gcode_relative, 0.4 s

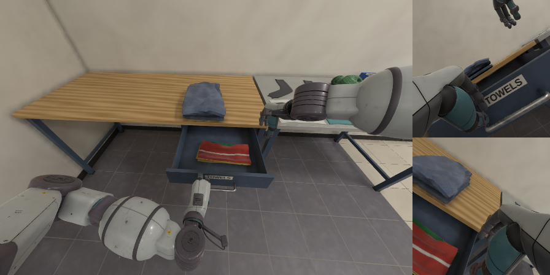R 715 -214 926, 9 0 -100, 100 2 9, 56, tips 21 20 153, 30 96 154, 6 96 155. L 512 41 745, 61 1 -79, -79 -2 -61, 4, tips 21 -46 154, 30 -70 155, 6 -70 154. Base. Head 5 45. Camera 235 7 1329, 70 6 -71, 9 -100 0

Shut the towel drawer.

T1 G91 G1 X0.0 Y0.0 Z0.0 A0.0 B0.0 C0.0 S56.0
T2 G91 G1 X17.5 Y0.5 Z-0.8 A0.1 B-1.3 C0.0 S4.3
